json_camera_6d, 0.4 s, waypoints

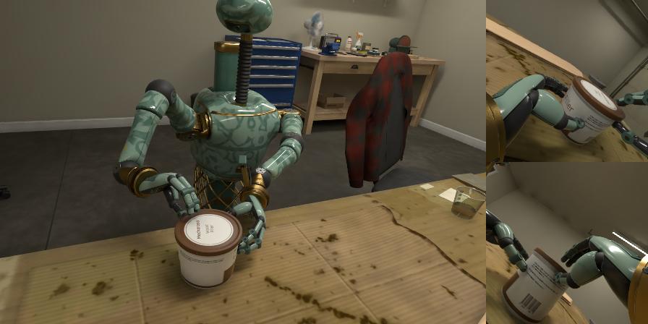R -97 93 550, 59 75 -28, 44 -60 -67, 22, tips 13 23 104, 18 58 105, 3 58 105. L -29 136 572, -76 38 -53, -65 -38 65, 59, tips 13 -8 105, 18 -82 106, 3 -79 105. Camera 433, 9 -89 -44
{"right": {"position": [-0.097, 0.093, 0.550], "rotation": [0.674, -0.271, 0.687, 0.441, -0.599, -0.668], "gripper": 0.022, "thumb": [0.013, 0.023, 0.104], "index": [0.018, 0.058, 0.105], "middle": [0.003, 0.058, 0.105]}, "left": {"position": [-0.029, 0.136, 0.572], "rotation": [-0.047, -0.841, -0.538, -0.652, -0.383, 0.654], "gripper": 0.059, "thumb": [0.013, -0.008, 0.105], "index": [0.018, -0.082, 0.106], "middle": [0.003, -0.079, 0.105]}}

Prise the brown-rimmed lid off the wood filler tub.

{"right": {"position": [-0.091, 0.095, 0.545], "rotation": [0.673, -0.274, 0.687, 0.576, -0.389, -0.719], "gripper": 0.022, "thumb": [0.013, 0.021, 0.105], "index": [0.018, 0.054, 0.105], "middle": [0.003, 0.053, 0.105]}, "left": {"position": [-0.032, 0.135, 0.573], "rotation": [-0.048, -0.841, -0.539, -0.647, -0.385, 0.658], "gripper": 0.041, "thumb": [0.013, -0.011, 0.105], "index": [0.018, -0.074, 0.106], "middle": [0.003, -0.075, 0.105]}}
